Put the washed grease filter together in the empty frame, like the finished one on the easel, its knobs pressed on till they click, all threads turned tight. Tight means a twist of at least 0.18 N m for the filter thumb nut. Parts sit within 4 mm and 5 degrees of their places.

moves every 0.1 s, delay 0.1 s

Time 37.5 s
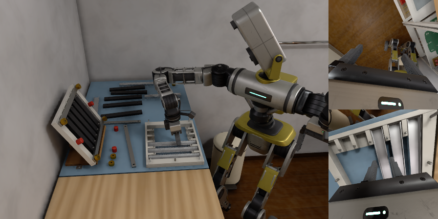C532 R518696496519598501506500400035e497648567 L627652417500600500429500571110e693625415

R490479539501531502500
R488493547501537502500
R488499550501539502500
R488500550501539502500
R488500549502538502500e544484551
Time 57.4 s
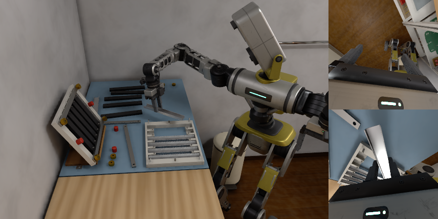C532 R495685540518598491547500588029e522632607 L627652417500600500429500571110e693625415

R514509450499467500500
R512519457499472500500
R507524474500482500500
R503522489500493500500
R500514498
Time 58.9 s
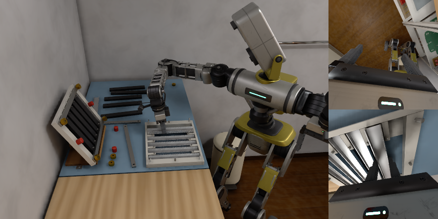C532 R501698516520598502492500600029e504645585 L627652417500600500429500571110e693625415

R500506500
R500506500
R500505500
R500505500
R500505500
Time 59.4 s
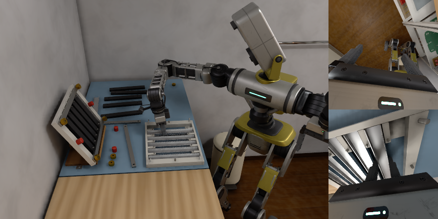C532 R501700516520598502492500600029e504646586 L627652417500600500429500571110e693625415

R501504500
R501502500
hold
hold
R500501500500500500510
R500501500500500500506
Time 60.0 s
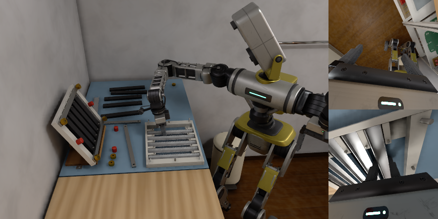C532 R502702516520598502492500600029e504646586 L627652417500600500429500571110e693625415

hold
hold
R500494500
R500485500
R495472504
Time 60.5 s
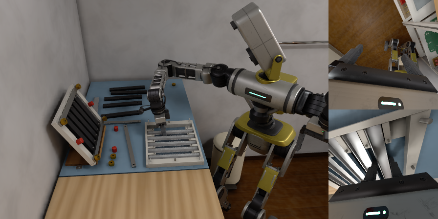C532 R502700516520598502492500600035e504646586 L627652417500600500429500571110e693625415

R485461509500499501500
R472464518499498502505
R458478527499497504500
R448492533500497505500
R446498534500496505500
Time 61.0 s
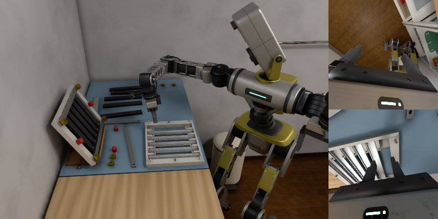C532 R488685525515599501489500599040e506642589 L627652417500600500429500571110e693625415

R446500535500496505500
R445501535500496505500
R445501535499496505500
R445501534499496505500
R446501533499497505500
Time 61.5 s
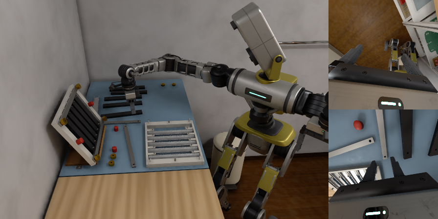C532 R459685543508600501482501598040e507641592 L627652417500600500429500571110e693625415

R447501532500497505500
R456501528500497505500e489502483
R468501520500497504500e492499486
R480501511
R491501504
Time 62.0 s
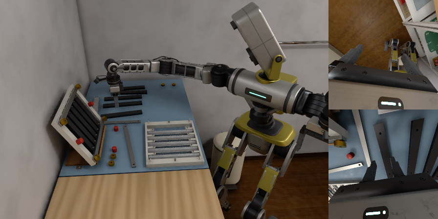C532 R437685558501600500477501597040e503642584 L627652417500600500429500571110e693625415

hold
R500500500500500501500
hold
hold
R500509500
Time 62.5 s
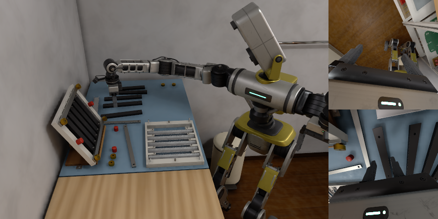C532 R435686558500600500477500597040e502642583 L627652417500600500429500571110e693625415

R500520500
R500530500
R500535500
R500531500
R500522500
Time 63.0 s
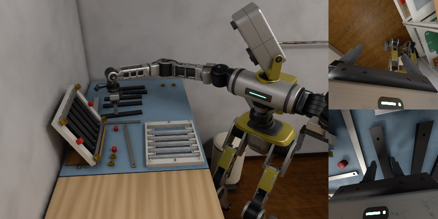C532 R436699558500600500477500597040e503644584 L627652417500600500429500571110e693625415

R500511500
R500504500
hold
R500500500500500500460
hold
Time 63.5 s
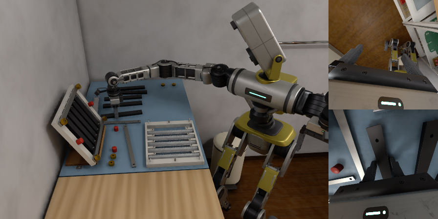C532 R435703558500600500477500597040e503646583 L627652417500600500429500571110e693625415

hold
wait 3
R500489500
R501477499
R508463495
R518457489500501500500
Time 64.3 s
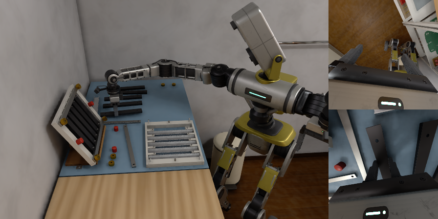C532 R436699558500600500477500597030e503645584 L627652417500600500429500571110e693625415

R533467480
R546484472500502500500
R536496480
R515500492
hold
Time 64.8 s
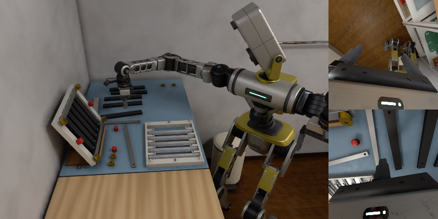C532 R452685549499600500479499598000e508640593 L627652417500600500429500571110e693625415

R500500500500500500540
hold
hold
hold
hold
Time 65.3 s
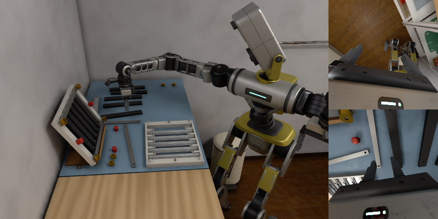C532 R452685548499600500479499598040e509640593 L627652417500600500429500571110e693625415

R495501502
R487501506500499500500
R476501512500498499500
R466501518500497499500
R466501518
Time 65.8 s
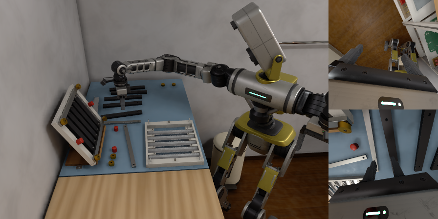C532 R445685552500600500477500597040e507641590 L627652417500600500429500571110e693625415

R474502514500498500500
R485501508
hold
hold
R500502500
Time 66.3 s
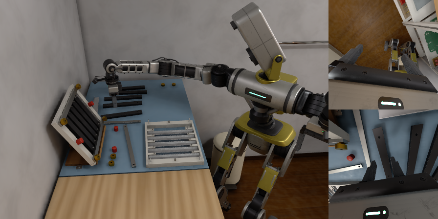C532 R435686557500600500475500597040e502643582 L627652417500600500429500571110e693625415

R500509500
R500519500
R500529500
R500535501
R500531501
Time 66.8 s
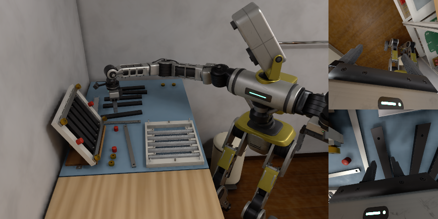C532 R435695557500600500475500597040e503645583 L627652417500600500429500571110e693625415

R500522500
R500511499
R500504500
hold
R500500500500499500460
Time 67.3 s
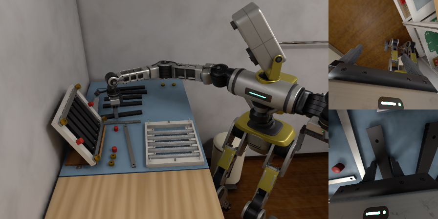C532 R435703557500600500475500597040e503647583 L627652417500600500429500571110e693625415

hold
hold
hold
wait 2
R500489500
R502477499
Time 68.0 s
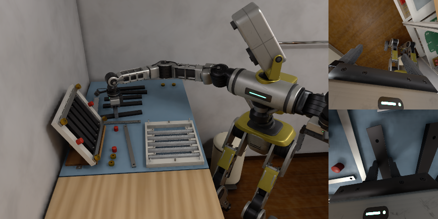C532 R435703557500600500474500597029e503647583 L627652417500600500429500571110e693625415

R508463496500501500500
R518457490
R533467481500502500500
R547483473500502500500
R554495469500502499500
